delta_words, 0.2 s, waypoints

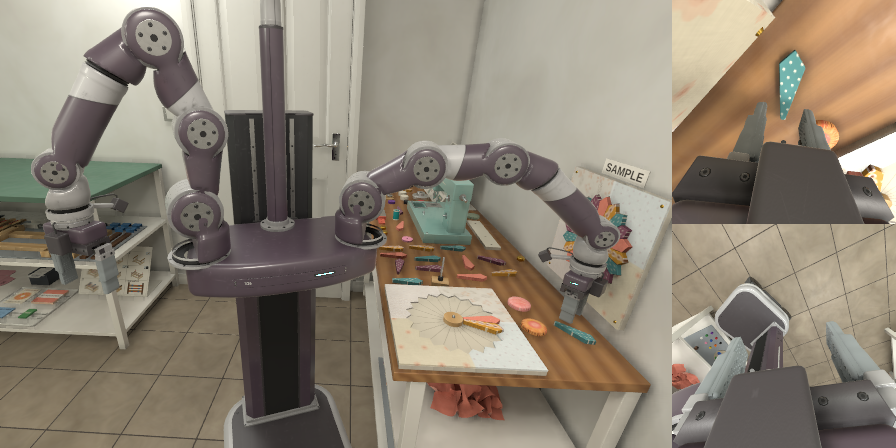R -471 379 593, 0 100 -1, -96 0 28, 94. L 604 520 726, 5 100 4, -81 6 -59, 40. Base. Camera 576, 1 38 92, 100 -3 0

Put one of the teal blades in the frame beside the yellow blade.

L right 1 down 4 ccw 2
